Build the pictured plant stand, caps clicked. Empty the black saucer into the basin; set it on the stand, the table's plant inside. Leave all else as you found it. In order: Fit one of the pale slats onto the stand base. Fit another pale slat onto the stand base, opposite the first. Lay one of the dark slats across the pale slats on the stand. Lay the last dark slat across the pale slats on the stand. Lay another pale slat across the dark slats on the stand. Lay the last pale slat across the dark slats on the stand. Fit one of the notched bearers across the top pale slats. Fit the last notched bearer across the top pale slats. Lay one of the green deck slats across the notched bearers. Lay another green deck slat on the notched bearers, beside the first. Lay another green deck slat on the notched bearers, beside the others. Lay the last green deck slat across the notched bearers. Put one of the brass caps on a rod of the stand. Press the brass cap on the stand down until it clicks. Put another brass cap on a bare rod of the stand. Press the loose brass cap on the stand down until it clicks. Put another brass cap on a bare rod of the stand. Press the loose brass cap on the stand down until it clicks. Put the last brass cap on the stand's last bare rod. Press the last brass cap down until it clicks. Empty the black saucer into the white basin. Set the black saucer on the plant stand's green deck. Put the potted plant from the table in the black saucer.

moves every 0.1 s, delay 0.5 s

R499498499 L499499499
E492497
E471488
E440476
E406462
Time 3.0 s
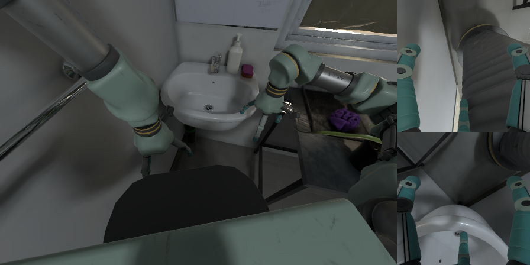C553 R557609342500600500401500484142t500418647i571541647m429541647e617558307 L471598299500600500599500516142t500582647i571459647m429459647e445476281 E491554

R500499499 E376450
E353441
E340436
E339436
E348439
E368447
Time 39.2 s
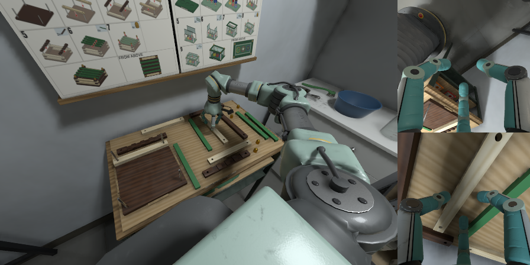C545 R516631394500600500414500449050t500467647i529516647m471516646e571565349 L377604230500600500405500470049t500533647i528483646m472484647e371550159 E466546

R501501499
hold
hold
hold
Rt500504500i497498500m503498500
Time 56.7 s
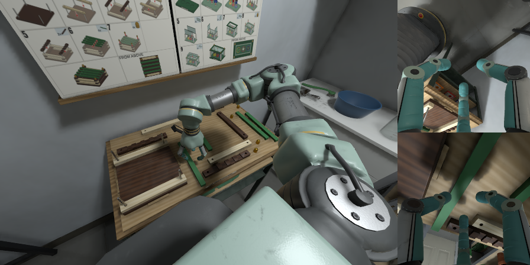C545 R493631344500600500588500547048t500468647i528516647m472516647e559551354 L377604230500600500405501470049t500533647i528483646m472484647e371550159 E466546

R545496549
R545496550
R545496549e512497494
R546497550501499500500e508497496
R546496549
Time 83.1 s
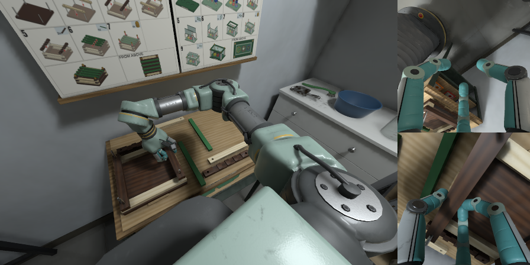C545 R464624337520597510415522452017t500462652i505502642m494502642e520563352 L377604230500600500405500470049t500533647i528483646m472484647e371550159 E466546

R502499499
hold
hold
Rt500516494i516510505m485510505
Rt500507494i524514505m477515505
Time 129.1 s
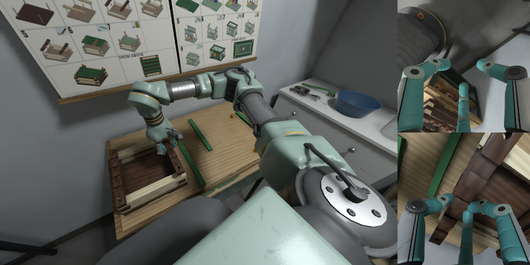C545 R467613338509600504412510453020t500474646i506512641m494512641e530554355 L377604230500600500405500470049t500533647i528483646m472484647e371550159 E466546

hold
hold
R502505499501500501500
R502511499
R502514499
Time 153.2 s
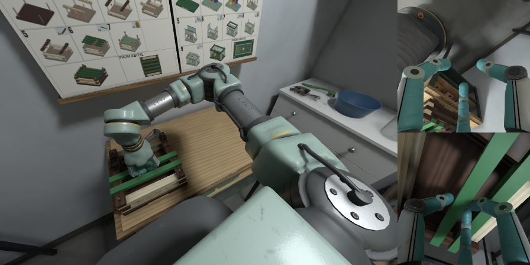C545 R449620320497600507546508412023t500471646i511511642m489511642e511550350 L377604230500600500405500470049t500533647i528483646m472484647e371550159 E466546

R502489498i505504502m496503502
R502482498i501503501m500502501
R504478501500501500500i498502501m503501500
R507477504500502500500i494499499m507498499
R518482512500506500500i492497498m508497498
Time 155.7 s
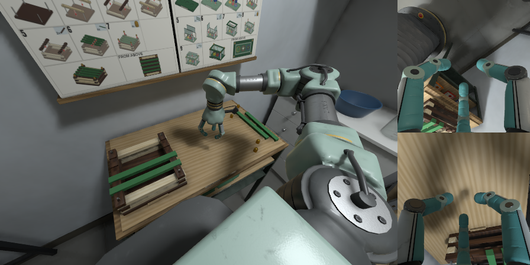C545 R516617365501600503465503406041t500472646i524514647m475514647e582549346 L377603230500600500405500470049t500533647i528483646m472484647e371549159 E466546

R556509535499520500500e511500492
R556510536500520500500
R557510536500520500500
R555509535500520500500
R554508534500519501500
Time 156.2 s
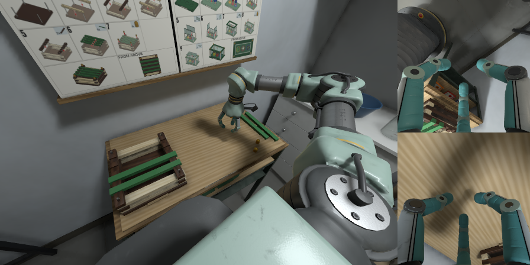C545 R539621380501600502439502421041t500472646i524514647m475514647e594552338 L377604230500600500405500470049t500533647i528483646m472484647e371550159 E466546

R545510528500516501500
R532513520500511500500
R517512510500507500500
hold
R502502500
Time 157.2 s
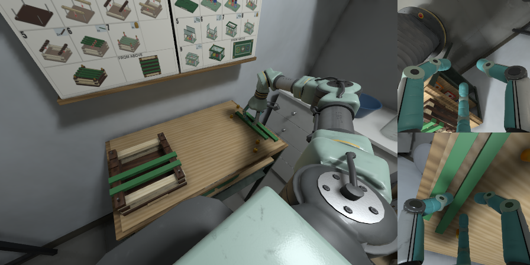C545 R573631402499600499412499453041t500472646i524514647m475514647e595556337 L377604230500600500405500470049t500533647i528483646m472484647e370550159 E466546

R498498498
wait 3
R498505500500499499500
R497511502
R497515501
R498515500
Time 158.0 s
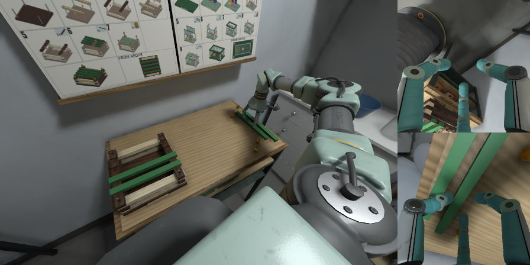C545 R573631402500600500412500453041t500472646i524514647m475514647e595556337 L377604230500600500405500470049t500533647i528483646m472484647e370550159 E466546

R497512498
R496508496
R494505495
R493503495
R494503496
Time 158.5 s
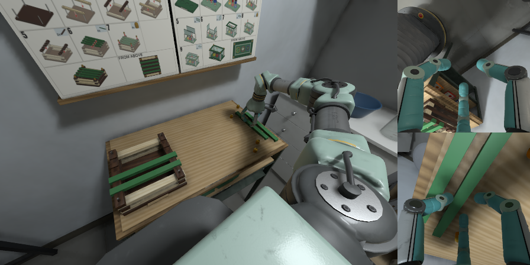C545 R572635403500600499412500453041t500472646i524514647m475514647e593557338 L377604230500600500405500470049t500533647i528483646m472484647e371550159 E466546

hold
hold
R500499498
hold
hold
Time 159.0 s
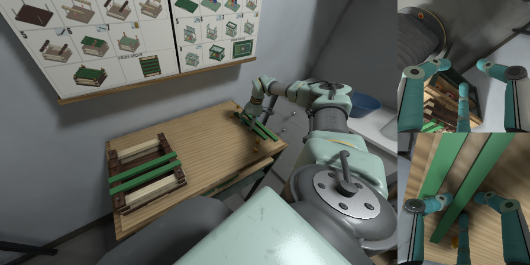C545 R570639402501600500412500453041t500472646i524514647m475514647e593559339 L377604230500600500405500470049t500533647i528483646m472484647e370550159 E466546

hold
Rt500504500i497498500m504498500
R500499499t500510500i496497500m509496500
Rt500507500m504498500
Rt500505500i496497500m505498500
Rt500502499i499499499m502499499
Rt500510496i489493495m513492494
Rt500519491i479487488m523486487
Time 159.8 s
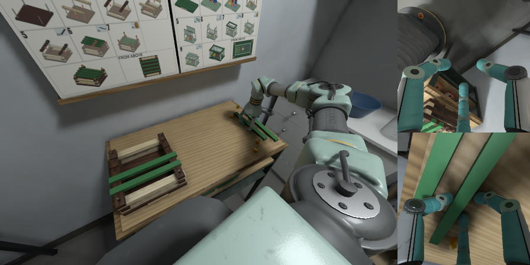C545 R569639402500600500412500453040t500472646i524514647m475514646e593559339 L377604230500600500405500470049t500533647i528483646m472484647e371550159 E466546

Rt500524487i474484483m527483482
R500497499t500523488i479485485m521485485
R500489499t500523489i487486491m513486490
R498478497501499500500t500522489i492487493m508486493
R488467491501495500500t500521490i493487494m507486494
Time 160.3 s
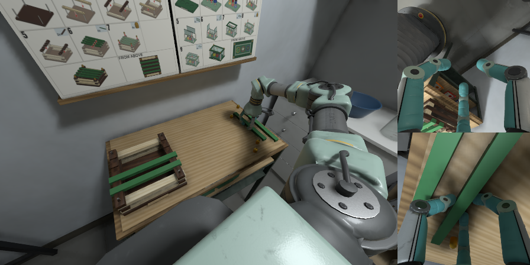C545 R569639402500600500412500453030t500478647i520512646m480512646e593559339 L377604230500600500405500470049t500533647i528483646m472484647e371550159 E466546

R475463484501490500500t500520491i495487495m506487495
R459467475500485500500t500519491i496488495m504487495
R449475470500482499500t500518492i497488496m503487496
R443481466500480499500t500517492i498488496m502488496e495492505
R442483466501479499500t500517493i499489497m501488497e491493507
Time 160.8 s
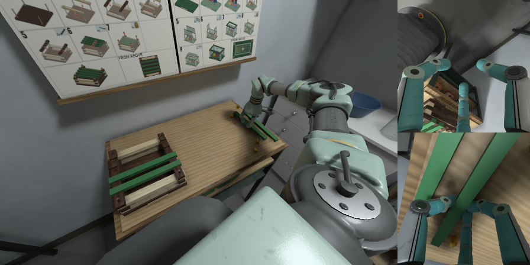C545 R569637401501600500412500452015t500478646i506511641m494511641e593558338 L377604230500600500405500470049t500533647i528483646m472484647e371550159 E466546

R441483465501479500500t500517493i500489498m500488497e486493509
R442484465501479500500t500516493i501489498m499488498e481493512
R442484465500479500500i501490498m498489498
R442484465500479500500t500516493i502491499
R442484465500479499500i503491499m497490499
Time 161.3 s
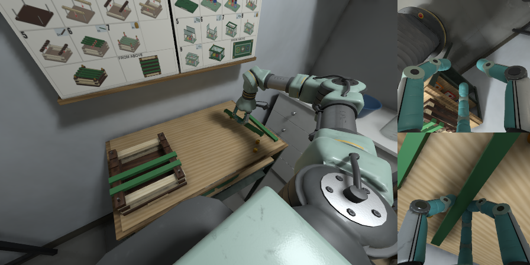C545 R553625392501600501423501436015t500478647i507510642m494510642e595554337 L376604230500600500405500470049t500533647i528483646m472484647e370550160 E466546

R442484465501479500500t500515493i504491499m496490499
R442484465501479500500
R442484465501479500500i504491500
R442486465500479499500t500516493e450490519
R442488465500479499500t500517493i502490499m497489499e448488517
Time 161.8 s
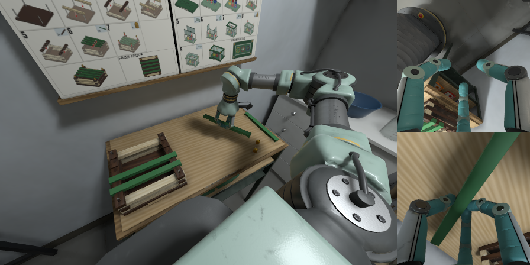C545 R529619378501600503447503416015t500477647i508509642m493509642e588551342 L377604230500600500405500470049t500533647i528483646m472484647e371550159 E466546

R442492465500479500500i502490498
R441495465501479501500
R441497465501479501500t500516494i497494497m503493497
R441499465501478501500t500515494m503494497
R442500465501478500500i498495497m502494497
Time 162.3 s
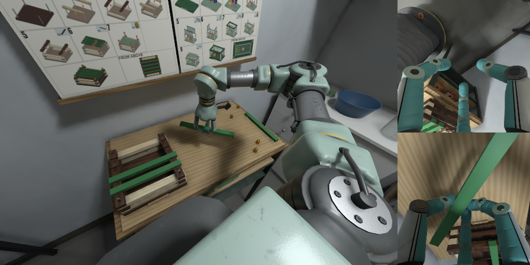C545 R504613364501600504475505403016t500477647i509509643m493509642e572548349 L377604230500600500405500470049t500533647i528483646m472484647e371550159 E466546

R442501465501478500500t500514494i499494498
R442501465501479500500m500494498
R442501465500479501500
R444501466500480501500m501493498
R449501469501481501500t500514494i498493498m502493498
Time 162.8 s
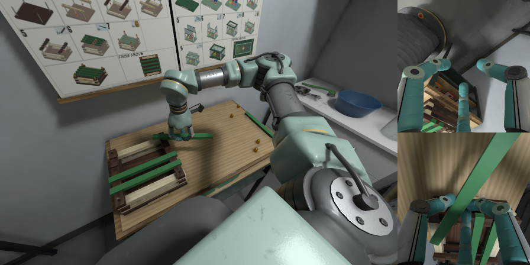C545 R479610350500600506505506400016t500477647i508510642m493510643e549544355 L377603230500600500405500470049t500533647i528483646m472484647e371549159 E466546

R463505477501486501500
R478509486501491501500
R492509494
hold
hold
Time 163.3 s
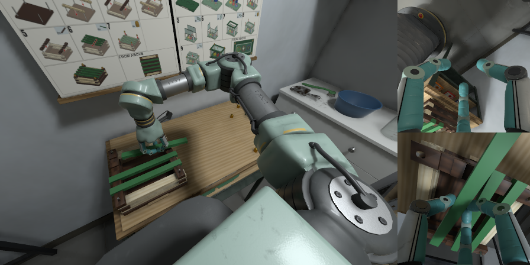C545 R454611335498600506536506407016t500477647i508510642m493510642e522544353 L377604230500600500405500470049t500533647i528483646m472484647e371550159 E466546

hold
hold
hold
hold
hold
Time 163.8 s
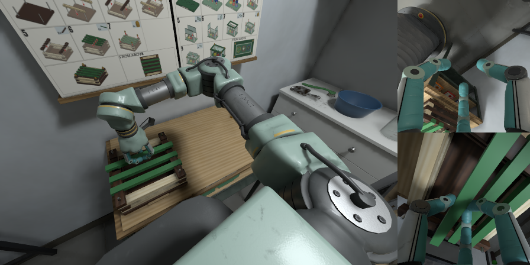C545 R444614329497600507548508413016t500477647i508510642m493510642e511545350 L377604230500600500405500470049t500533647i528483646m472484647e371549160 E466546

R503499501
hold
hold
hold
hold
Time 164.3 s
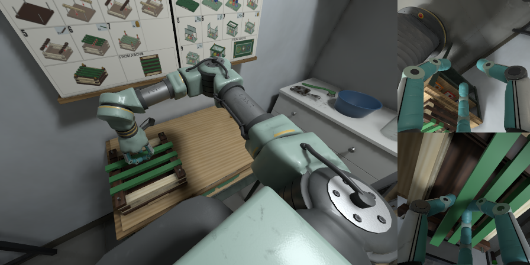C545 R444614329497600507548508412016t500477647i508510642m493510642e511545350 L377604230500600500405501470049t500533647i528483646m472484647e371549160 E466546

R501499501493500496500
R501499503487500492500
R500500505481500489500
R500500504481500489500
R500501503486500492500
R501503501
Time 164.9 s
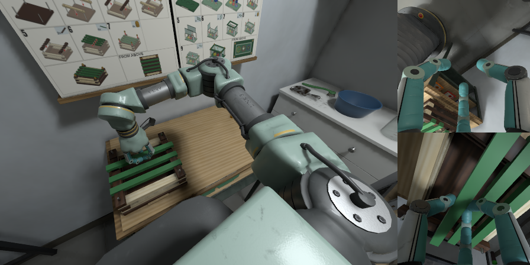C545 R444615329497600507548508412016t500477647i508510642m493510642e511545350 L377604230500600500405500470049t500533647i528483646m472484647e371549160 E466546

R501503501
R501503501
R501502501502500501500
R502503500504500502500
R503502498510500505500
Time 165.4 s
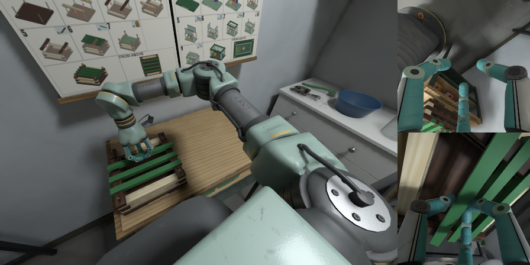C545 R444615330511598484547481414016t500477647i508510642m493510642e508547349 L377604230500600500405500470049t500533647i528483646m472484647e371549159 E466546

R503502497516500509500
R503502496519500510500
R503502496517500510500
R501502496
R500501497505500503500
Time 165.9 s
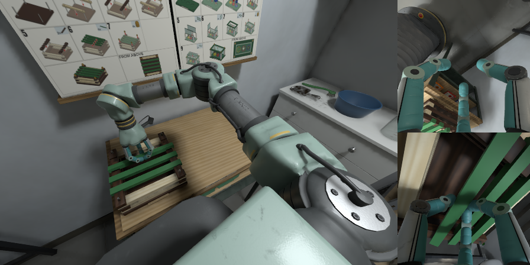C545 R444617331510598486547483414016t500477647i508510642m493510642e507548349 L377603230500600500405500470049t500533647i528483646m472484647e371550159 E466546

R498501497
R498501497
hold
R501500499
R502500500
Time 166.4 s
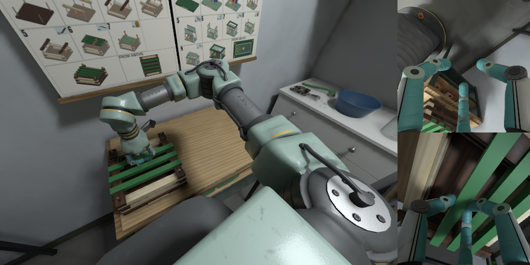C545 R444618330498600507548507412016t500477647i508510642m493510642e510547350 L377603230500600500405500470049t500533647i528483646m472484647e371549160 E466546

R503501500
hold
hold
hold
Ri498495498m502495498
Rt500509496i502497500m498497500
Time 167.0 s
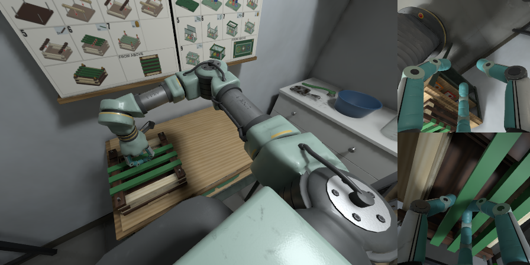C545 R443619330498600508548508412016t500477647i508510642m494510642e509547349 L377603230500600500405500470049t500533647i528483646m472484647e371549159 E466546

Rt500501499i510502503m490502503
Rt500495499i515505504m484505504
Rt500495499i516505504m483506504
Rt500495500i514503503m483505504
Rt500498500i511503502m485504503
Rm487504503
Ri505502501m490505502
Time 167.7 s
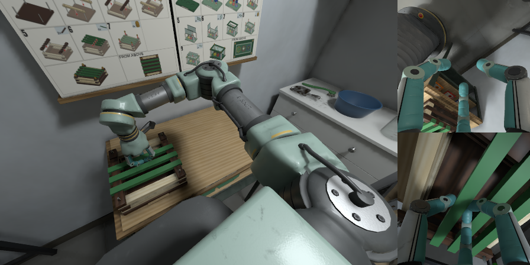C545 R444619330498600508548508412018t500477647i509511643m493511642e510547350 L377604230500600500405500470049t500533647i528483646m472484647e371549160 E466546

R502496498
R502492498i501502501m496505501
R502485498i499502500m497505501
R502480499i498501500m501504501
R506477502500499501500i496499499m502503500
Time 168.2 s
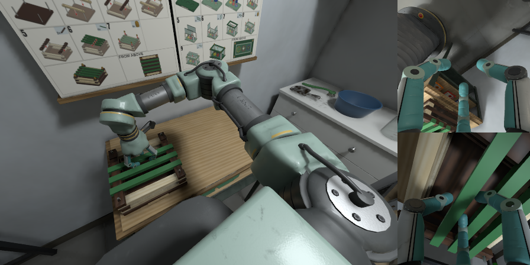C545 R444619330498600508548508412042t500472646i527514647m474512647e510547349 L377603230500600500405500470049t500533647i528483646m472484647e371549159 E466546

R513478506500497500500i496498499m505498499
R529485514500492500500m506497498
R544493522499487500500
R557500527499484500500m503498499
R561502530499482500500m501499500
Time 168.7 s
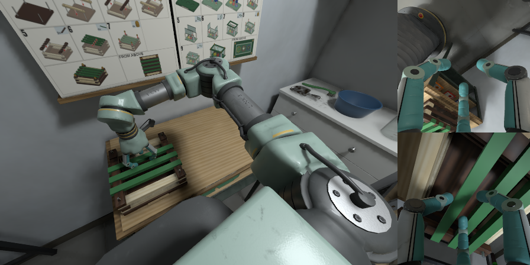C545 R444615330498600508548508412048t500472646i528516647m469517648e510545349 L377604230500600500405501470049t500533647i528483646m472484647e371550159 E466546

R563502529499482499500
R562503529499482499500
R562503529499482499500
R562504530499482500500
R562504530500482499500
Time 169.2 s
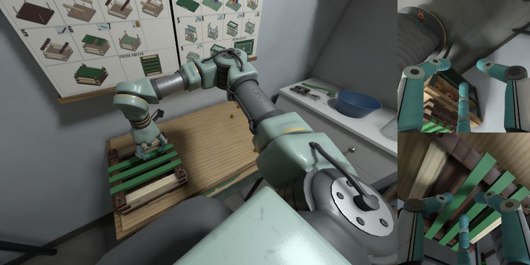C545 R456610336497600507558507419041t500472646i525514647m475515646e524541353 L377604230500600500405501470049t500533647i528483646m472484647e372549160 E466546

R562506530500482499500
R562507529500481499500
R562508529500481499500e552503483
R562508529500482499500e549503481
R561508530500482499500
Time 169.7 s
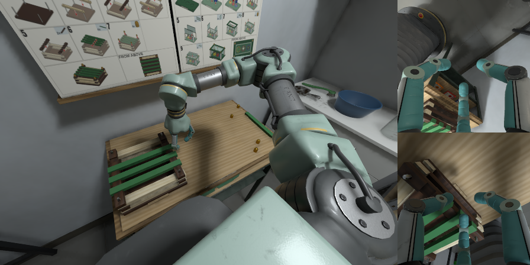C545 R481612348496600505577506437041t500472646i525514647m476514646e552541354 L377603230500600500405501470049t500533647i528483646m472484647e371550159 E466546

R561508530500482499500
R561508529500482499500
R561508529500482498500
R561508529500482498500
R561508529500481498500
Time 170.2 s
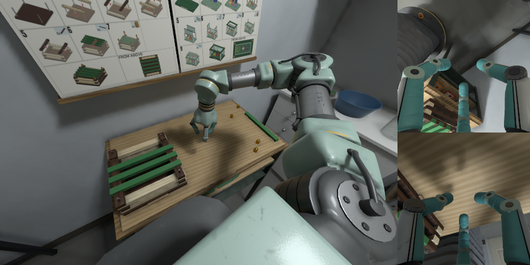C545 R507615361496600503591505459041t500472646i525514647m476514646e577542347 L377604230500600500405500470049t500533647i528483646m472484647e371550159 E466546

R561508529500481499500
R561508529500481499500
R561508529500482499500
R561508528500482499500
R561508529500482499500e504502496
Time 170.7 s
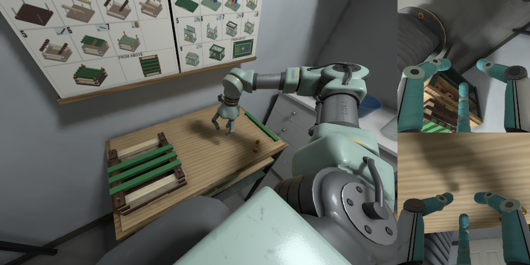C545 R532619374497600502599503484041t500472646i525514647m476514646e593546338 L377604230500600500405500470049t500533647i528483646m472484647e371550159 E466546

R561508529500481499500e501501499
R560508529501481498500e496499503
R559507528501482498500e493502507
R555508526501483498500e490505511
R542510520500487499500
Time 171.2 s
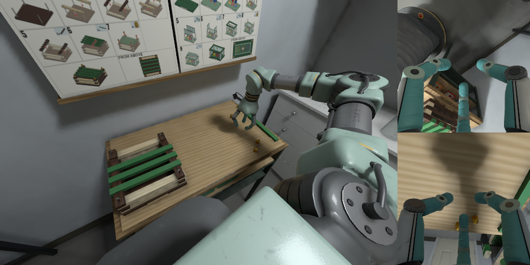C545 R557623386498600500599502510041t500472646i525514647m476514646e601549332 L376604230500600500405500470049t500533647i528483646m472484647e370549159 E466546

R527513512500491499500
R512510505
hold
hold
hold
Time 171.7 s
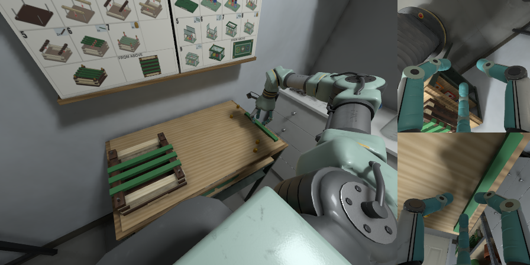C545 R582627399499600500594501535041t500472646i525514647m476514646e601550333 L376604230500600500405500470049t500533647i528483646m472484647e370550159 E466546

hold
hold
R499498498
R498498498
hold
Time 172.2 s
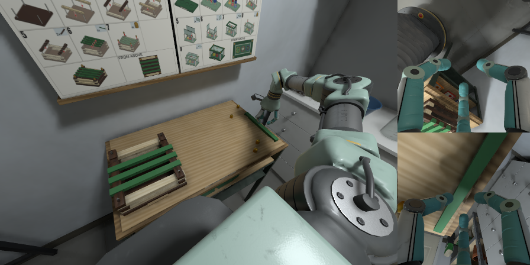C545 R589632402500600499590500543041t500472646i525514647m476514646e598552335 L377604230500600500405500470049t500533647i528483646m472484647e370550159 E466546

hold
hold
R500507498
R499514497
R499520497
R499520498
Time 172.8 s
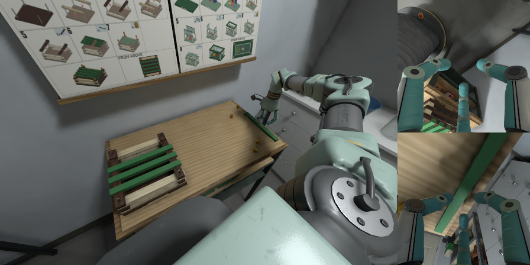C545 R589631402500600500591500543041t500472646i525514647m476514646e598552335 L376604230500600500405500470049t500533647i528483646m472484647e370550159 E466546

R500513499
R500506499501500501500
hold
hold
hold
hold
